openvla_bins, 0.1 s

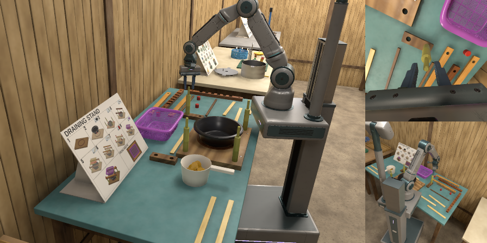R 36 -196 1765, -4 90 43, -98 6 -20, 34. Base. Camera 771, 4 -90 -43

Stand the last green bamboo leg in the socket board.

128 134 131 128 128 128 78 128 128 128
